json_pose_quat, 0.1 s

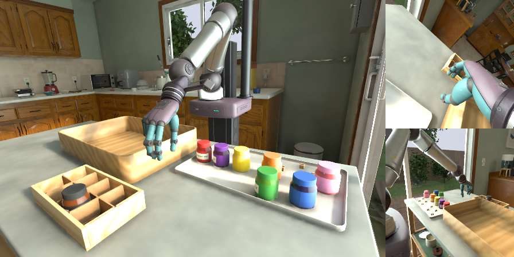R 665 205 104, 9 1 -100, 99 12 9, 55, tips 15 12 124, 24 81 125, 6 82 125, -10 40 66, -21 39 60. Base. Camera 1013 546 298, -78 -56 -27, -57 82 -5
{"arm": {"position": [0.665, 0.205, 0.104], "rotation": [0.030, 0.663, 0.747, 0.031], "gripper": 0.055, "thumb": [0.015, 0.012, 0.124], "index": [0.024, 0.081, 0.125], "middle": [0.006, 0.082, 0.125], "ring": [-0.010, 0.040, 0.066], "little": [-0.021, 0.039, 0.060]}, "base": [0.000, 0.000, 0.000]}

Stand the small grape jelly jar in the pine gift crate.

{"arm": {"position": [0.599, 0.232, 0.104], "rotation": [0.028, 0.663, 0.747, 0.029], "thumb": [0.016, 0.011, 0.124], "middle": [0.006, 0.081, 0.125]}}
